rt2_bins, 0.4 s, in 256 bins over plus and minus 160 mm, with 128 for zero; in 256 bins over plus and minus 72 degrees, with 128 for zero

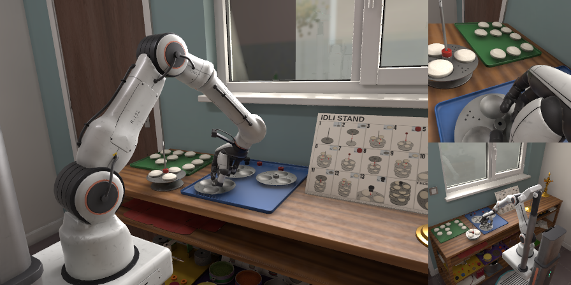R 624 59 845, -26 28 -92, 73 68 0, 18, tips 24 38 155, 24 95 156, 9 62 105, -14 57 94, -30 55 85. Base. Camera -337 -601 1312, 80 54 -25, 54 -84 -6

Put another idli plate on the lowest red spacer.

0 128 129 119 128 128 128 221 128 128 128 128 128 128 128 128 128 128 128 128 128 128 128 128 128 128
